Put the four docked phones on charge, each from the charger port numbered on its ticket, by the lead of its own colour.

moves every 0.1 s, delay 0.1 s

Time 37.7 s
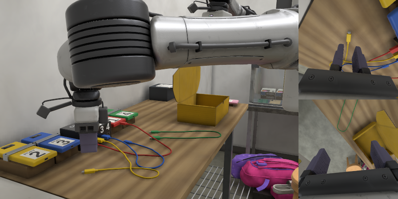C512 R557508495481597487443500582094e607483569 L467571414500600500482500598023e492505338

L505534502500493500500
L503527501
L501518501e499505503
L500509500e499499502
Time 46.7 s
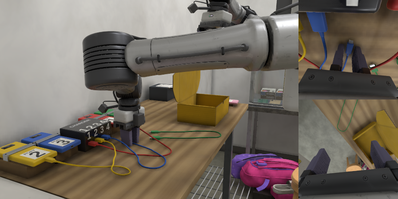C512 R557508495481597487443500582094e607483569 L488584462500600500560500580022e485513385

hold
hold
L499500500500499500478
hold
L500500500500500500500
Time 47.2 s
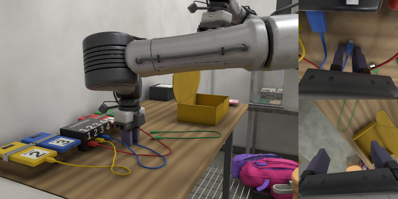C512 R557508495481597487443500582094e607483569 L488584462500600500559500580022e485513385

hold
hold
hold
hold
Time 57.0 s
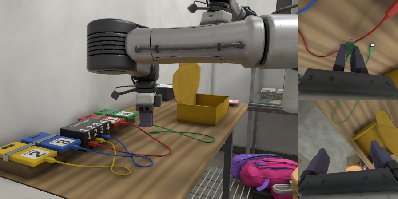C512 R557508495481597487443500582094e607483569 L498572469500600500520500598016e485507389

L464504491500518500500
L467508492500516500500
L473516495500512501500
L480517499500507501500
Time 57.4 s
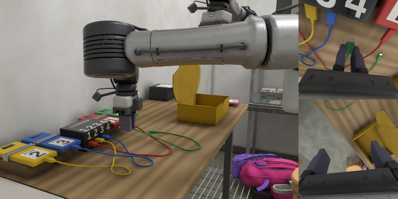C512 R557508495481597487443500582094e607483569 L483574466501600500542500591016e485509386

L487511503e501503506
L492505504500501500500
L495502503
hold
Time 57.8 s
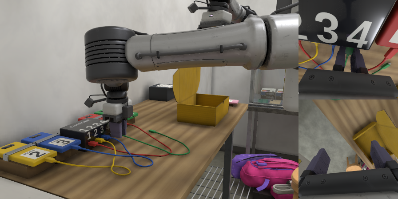C512 R557508495481597487443500582094e607483569 L478579466500600500547500589016e486510388

hold
hold
hold
L498500501
L497500501
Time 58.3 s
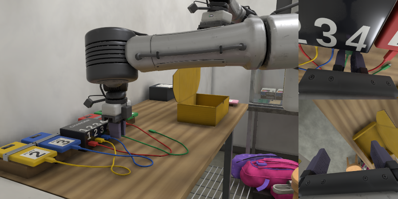C512 R557508495481597487443500582094e607483569 L478579467500600500546500589016e486510389

L496500502
L496500503
L494500503
L492500504
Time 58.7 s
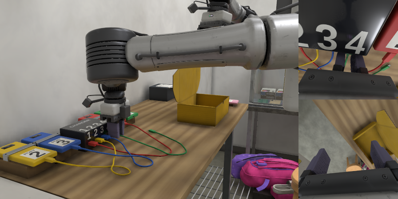C512 R557509495481597487443500582094e607483569 L476579467500600500547500589016e486510390

L490500505
L489501505
hold
hold
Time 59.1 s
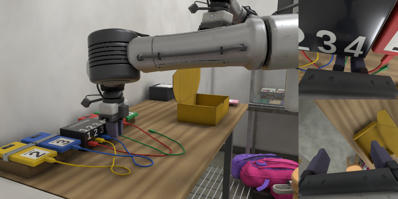C512 R558509495481597487443500582094e607483569 L475579468501600499547500589016e486511391

L496501502
L499501500
hold
L500500500
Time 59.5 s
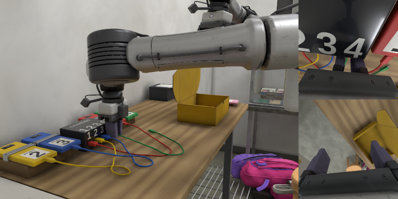C512 R557509495481597487443500582094e607483569 L475579468500600500546500589016e486511390

hold
hold
L499500500500500500510
L499500500500500500507
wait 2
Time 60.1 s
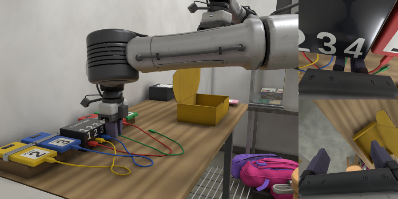C512 R557508495481597487443500582094e607483569 L475579468500600500546500589023e486511390

hold
hold
L502494499
L505482498
L511472501500502500500
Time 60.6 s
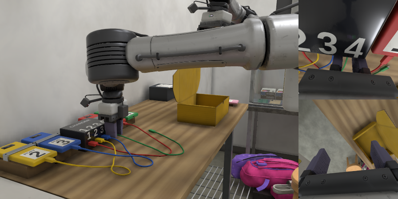C512 R557508495481597487443500582094e607483569 L475577468500600500546500589023e486509389

Re500500500 L521469509500506500500e500480504
L532476520500510500500
L539489531500515500500
L542499536500517500500
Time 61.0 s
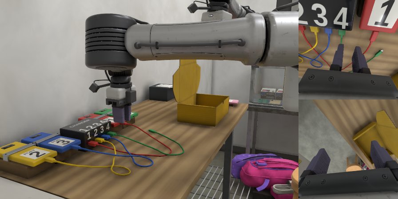C512 R557508495481597487443500582094e607483569 L486566473500600500556500583023e486504395

L543502537500517500500e509500539
L537502532500515500500
L527501524500512500500
L516500514500507499500
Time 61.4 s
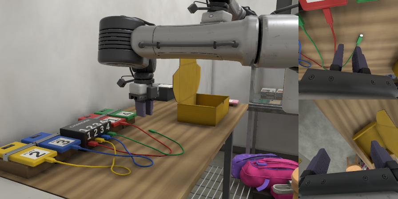C512 R557508496481597487443500582094e607483569 L503566487500600500574500567023e491504409

L507501506500503499500
hold
L501500500
hold
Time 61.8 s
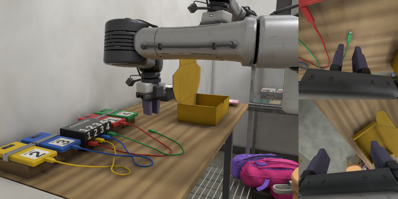C512 R557508495481597487443500582094e607483569 L506567490500600500577500564023e491505411

L500500500
hold
hold
L502511498
L505522497
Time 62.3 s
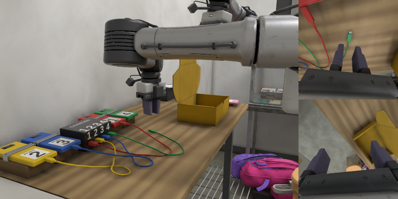C512 R557508495481597487443500582094e607483569 L506567490500600500577500564023e491506411

L506531496500499500500
L505534497
L503528498
L502518499
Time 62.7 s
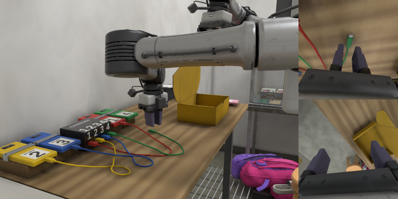C512 R557508495481597487443500582094e607483569 L508580488500600500576500565023e492513411

L500509500
L500504500
hold
hold
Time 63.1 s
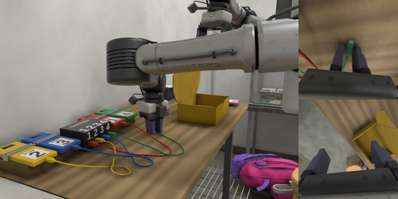C512 R557508495481597487443500582094e607483569 L508584488500600500576500565023e492515411

hold
L499500500500500500477
hold
hold
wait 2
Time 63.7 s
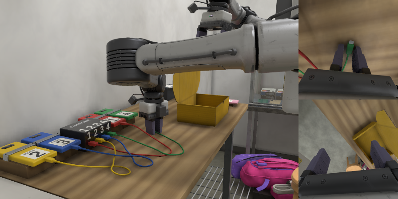C512 R557508495481597487443500582094e607483569 L508584488500600500576500565020e492515411

hold
hold
hold
L500495500
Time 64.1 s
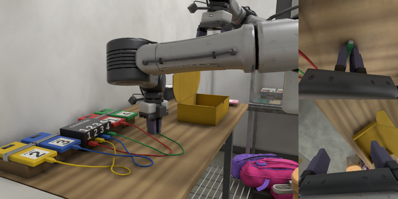C512 R557508495481597487443500582094e607483569 L508584488500600500576500565011e492515411

L500485500e499489501
L498475503500498500500e499483502
L495469507500494500500e500482505
L493473513500490500500e502486508
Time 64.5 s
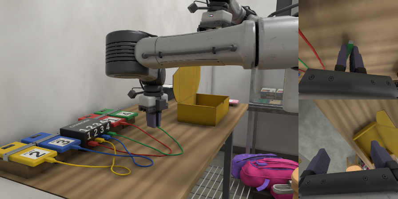C512 R557509495481597487443500582094e607483569 L507574490500600500574500568011e492509412

L490484517500486500500
L488494520500484500500
L487499521500483500500
L487504519500485500500
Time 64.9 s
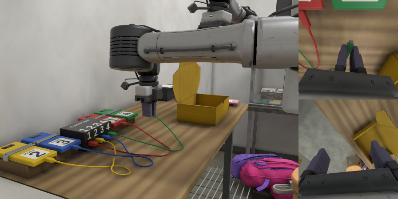C512 R557508495481597487443500582094e607483569 L502570498501600500556500583011e495508418

L488511516500489501500
L489513511500493501500
L490509507
L493504504
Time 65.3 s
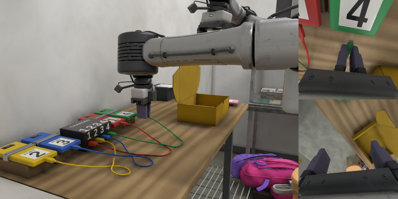C512 R557508495481597487443500582094e607483569 L498574503500600500547500589011e498512423

L495501502
hold
hold
hold
L500500500
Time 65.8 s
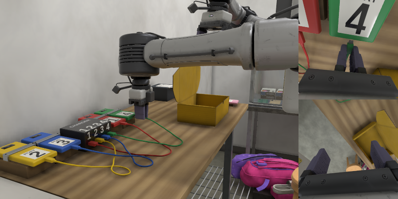C512 R557508495481597487443500582094e607483569 L496575504500600500547500588011e498512424

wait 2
L498500501
L497500502
L496500502
L496500502
L494500503
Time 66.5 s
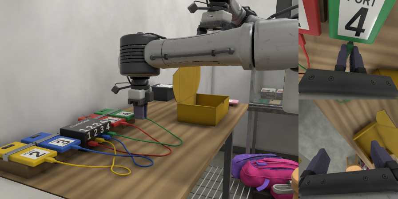C512 R557508495481597487443500582094e607483569 L495575504500600500547500588011e499512425

L492500504
L491500505
L490500505
L491500504
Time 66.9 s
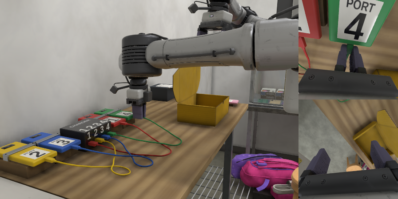C512 R558509495481597487443500582094e607483569 L494575505501600499546501589011e499512426

L492500504
L496500502
L500500500e497498495
L501500499e498497498
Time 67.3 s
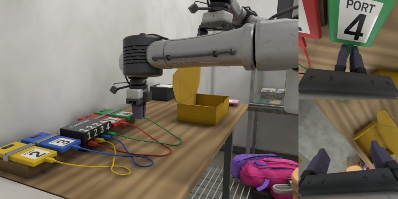C512 R558509495481597487443500582094e607484569 L494575505500600499546501589011e499512425

Le499498498
hold
hold
L500500500500500500515
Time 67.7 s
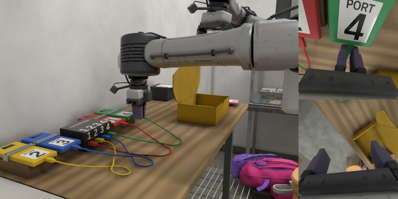C512 R557509496481597487443500582094e607484569 L494575505500600500547500588011e499512425

hold
hold
hold
hold
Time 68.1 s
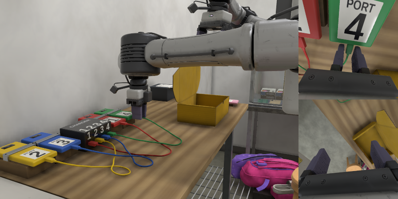C512 R557508495481597487443500582094e607483569 L494575505500600500547500588026e499512425

hold
L501498499
L503489498
L505478497
L504468490
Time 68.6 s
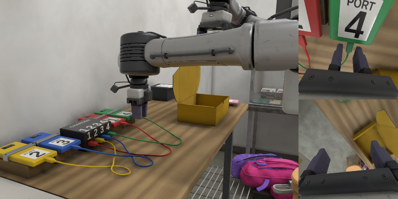C512 R557508495481597487443500582094e607483569 L495572504500600500547500588026e498509424

L503464481501500501500e487475478
L497467468501500502500e484474466
L492474458502500503500
L489478452502500504500
